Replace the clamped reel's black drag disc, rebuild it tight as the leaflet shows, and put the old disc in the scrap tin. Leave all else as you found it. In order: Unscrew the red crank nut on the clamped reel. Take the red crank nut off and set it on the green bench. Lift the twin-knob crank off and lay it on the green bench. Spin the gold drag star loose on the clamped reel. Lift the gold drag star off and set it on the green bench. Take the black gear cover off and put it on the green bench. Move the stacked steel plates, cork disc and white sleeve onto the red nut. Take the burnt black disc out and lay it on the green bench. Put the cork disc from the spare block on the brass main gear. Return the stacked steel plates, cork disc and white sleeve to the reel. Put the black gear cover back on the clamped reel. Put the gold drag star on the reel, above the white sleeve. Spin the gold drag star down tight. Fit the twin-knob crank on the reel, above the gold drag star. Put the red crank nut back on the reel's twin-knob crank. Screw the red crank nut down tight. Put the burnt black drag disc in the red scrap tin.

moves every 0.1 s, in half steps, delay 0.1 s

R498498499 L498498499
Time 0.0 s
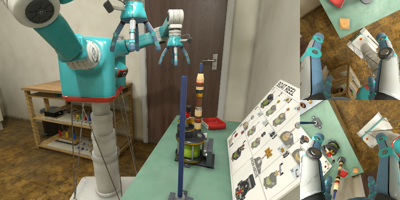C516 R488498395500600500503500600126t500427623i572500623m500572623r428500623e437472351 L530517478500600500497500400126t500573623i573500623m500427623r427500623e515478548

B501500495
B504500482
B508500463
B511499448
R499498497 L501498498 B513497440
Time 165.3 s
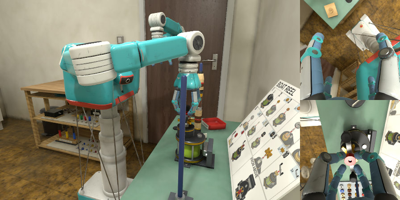C516 R529548389500600500546500411029t500479624i521500624m500521623r479500623e466507356 L509517491500600500467500406126t500573623i573500623m500427623r427500623e546478552

R498504499500382500500
R497506501500384500500
R497506501502384501500t500505500i495500500m500496500r505500500
R499502502502384501500t500506500i494500500m500495500
R499498502500390500500t500506500i494500500m500495500r506500500
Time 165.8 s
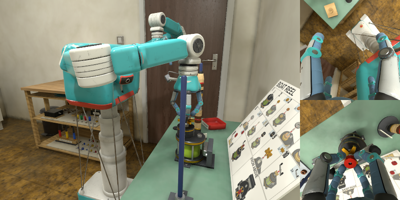C516 R529550389500600500600500502025t500481624i520500624m500520623r481500624e466508356 L509517491500600500467500406126t500573623i573500623m500427623r427500623e546478552

R497498501500432500500t500502499i498500499m500499499r502500499
Rt500508496i490500495m500491495r510500495
Rt500513493i482500490m500482491r519500490
Rt500517491i476500486m500477487r524500486
R500496500500508500500t500516491
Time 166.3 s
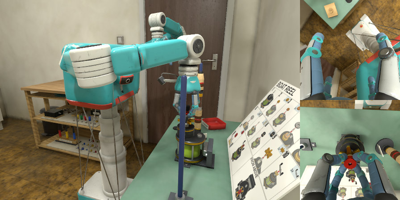C516 R529551389500600500591500542020t500484623i517500623m500517623r483500623e466509356 L509517491500600500467500406126t500573623i573500623m500427623r427500623e546478552

R500496500498548499500i478500487
R499496502498594499500
R500496500498614499500r522500487
R500496500500618500500
R500496500499616497500
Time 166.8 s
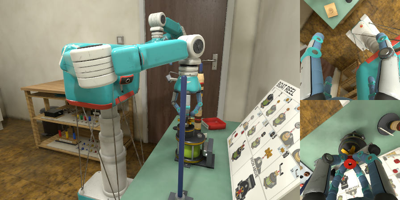C516 R529551389499600500597500474020t500484623i517500623m500517623r483500623e466509357 L509517491500600500467500406126t500573623i573500623m500427623r427500623e546478552

R500496500499618497500
R500496500498618499500
R500496500498616499500
R500496500499616497500
R498496499499618497500
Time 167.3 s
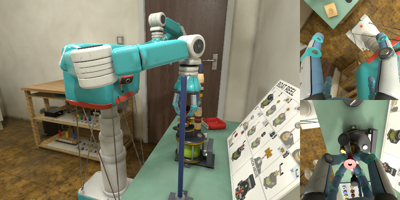C516 R530551389500600500519500402020t500484623i516500623m500517623r483500623e467509357 L509517491500600500467500406126t500573623i573500623m500427623r427500623e546478552

R498496499498618499500e498492499
R500496500498618499500
R498496499498616499500
R498496499499616497500
R498496499498616499500
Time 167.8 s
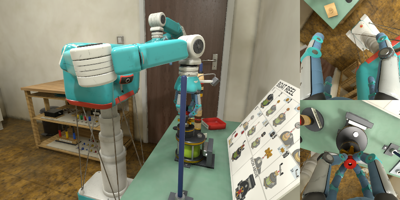C516 R530551389500600500421500439020t500484623i516500623m500517623r483500623e466508357 L509517491500600500467500406126t500573623i573500623m500427623r427500623e546478552

R500496500498618499500
R500496500498618499500
R500496500499618497500
R500496500499616497500
R499496502500616500500
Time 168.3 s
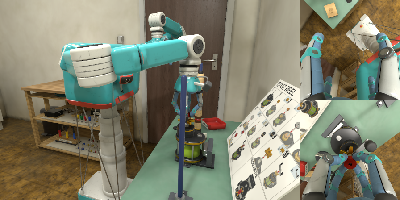C516 R530551389500600500410500545019t500484623i517500623m500517623r483500623e466508357 L509517491500600500467500406126t500573623i573500623m500427623r427500623e546478552

R499496502500618500500
R499496502498618499500
R499496502498616499500e500492500
R499496502498616499500t500512494i483500491m500483491r517500491
R501496503498618499500t500504498i494500497m500494497r506500497
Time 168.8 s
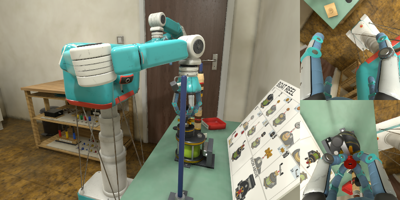C516 R530551389500600500501500600020t500484623i517500623m500517623r484500623e466508357 L509517491500600500467500406126t500573623i573500623m500427623r427500623e546478552

R502496501499608497500t500499500i501500500m500501500r499500500
R500496500501568498500t500498500i502500500m500502500r498500500
R499496502500524500500t500497500i502500500m500503500r497500500
hold
Rr498500500
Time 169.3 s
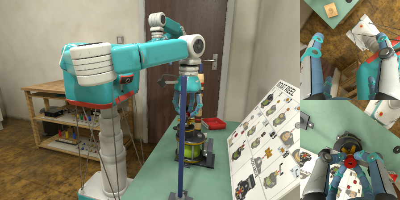C516 R530551389500600500560500580026t500480623i520500623m500520623r481500623e466508357 L509517491500600500467500406126t500573623i573500623m500427623r427500623e546478552

R498496499500492500500m500501500
R498494499502450501500m500499500
R497490501502406501500m500499500
R499488502500388500500
R500488500500384500500
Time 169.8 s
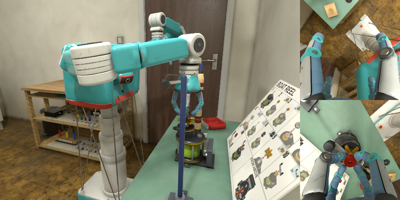C516 R530549389500600500516500599027t500480623i520500623m500520623r480500623e466507357 L509517491500600500467500406126t500573623i573500623m500427623r427500623e546478552

R498492499502382501500m500501500
R497496501502384501500
R497498501500382500500
R497498501500384500500t500499500i501500500r499500500
R497498501502382501500
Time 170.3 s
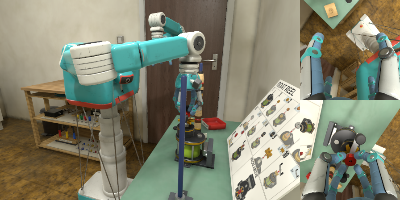C516 R530549389500600500419500558028t500480623i521500623m500521623r480500623e466507357 L509517491500600500467500406126t500573623i573500623m500427623r427500623e546478552

R497496501502384501500
R500496500500382500500
R500498500500382500500
R497498501502384501500
R497498501502384501500
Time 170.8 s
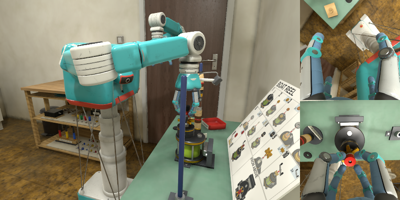C516 R530549389500600500412500453029t500479623i521500623m500521623r479500623e467507357 L509517491500600500467500406126t500573623i573500623m500427623r427500623e546478552

R497496501500384500500
R497496501500382500500
R498496499502382501500
R498498499502384501500
R499498502500384500500
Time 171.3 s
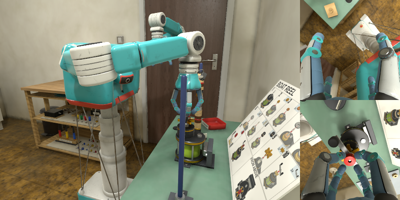C516 R530548389500600500503500400029t500479623i521500623m500521623r479500623e466507357 L509517491500600500467500406126t500573623i573500623m500427623r427500623e546478552

R499498502500384500500
R497500501502384501500
R498504499502384501500
R498506499500384500500
R497506501499384502500t500505500i495500500m500497500r504500500
